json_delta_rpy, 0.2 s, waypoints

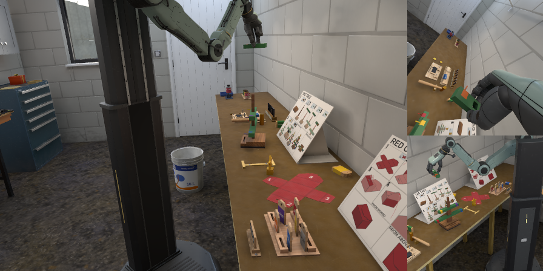R 6 716 544, 19 10 -98, -36 93 2, 24, tips 19 34 148, 30 77 150, 9 78 149, -14 52 67. Base. Camera 1063 -640 601, -71 63 -32, 68 73 -6

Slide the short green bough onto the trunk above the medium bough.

{"arm": {"position": {"x": 1.7, "y": -0.8, "z": -2.2}, "rotation": {"roll": 0.0, "pitch": 0.0, "yaw": 2.0}, "grip": 0.09, "thumb": {"thumb_x": 3.6, "thumb_y": 34.0, "thumb_z": -12.9}, "index": {"index_x": -2.6, "index_y": -18.7, "index_z": -6.9}, "middle": {"middle_x": -0.9, "middle_y": -15.0, "middle_z": -6.7}, "ring": {"ring_x": 0.0, "ring_y": 0.1, "ring_z": 0.0}}}
